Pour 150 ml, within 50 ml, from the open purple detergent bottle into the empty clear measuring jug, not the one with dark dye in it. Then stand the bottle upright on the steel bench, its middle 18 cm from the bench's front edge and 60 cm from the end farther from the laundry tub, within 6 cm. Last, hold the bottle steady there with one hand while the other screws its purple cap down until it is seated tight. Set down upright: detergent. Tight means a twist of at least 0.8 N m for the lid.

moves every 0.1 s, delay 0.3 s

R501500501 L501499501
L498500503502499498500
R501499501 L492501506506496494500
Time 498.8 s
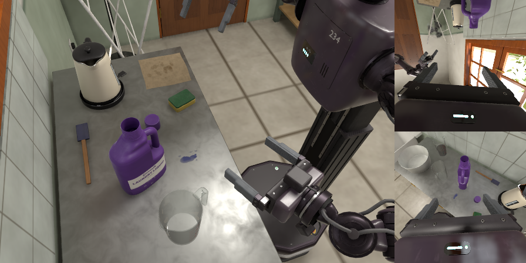C553 R501621432461573444416497554110e558592538 L523627330433507574426493433110e637652302

L486503509509493490500
L482505511512491487500
L480505513515490485500
L479505514516490484500
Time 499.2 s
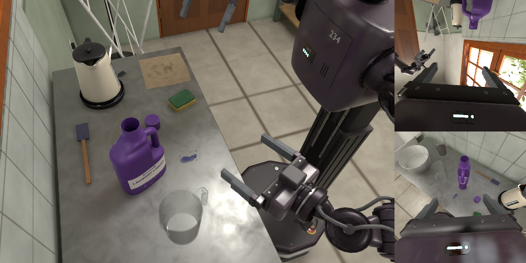C553 R501621432462573444416497554110e558592538 L520628332430507571429502430110e636653303

L479505513516489484500
L480506513517488484500
L481507513517488485500
L482506513517488486500
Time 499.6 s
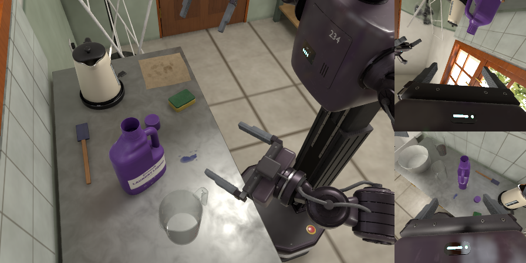C553 R501621433462573444416497554110e558592538 L510630338422509562444534425110e632657303

L483507513518488486500
L484507513518487487500
L485507513518487487500
L486507513518487488500
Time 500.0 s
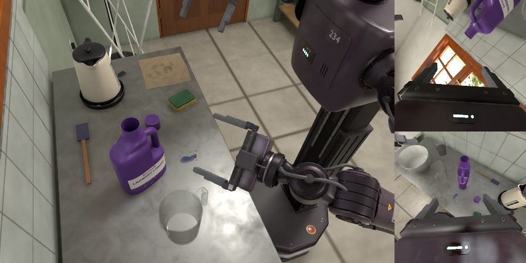C553 R501621433462573444416497554110e558592538 L501633343415514550469564430110e627660304

L486508513518486489500
L487508514518486489500
L489508514518486489500
L490509514517486489500
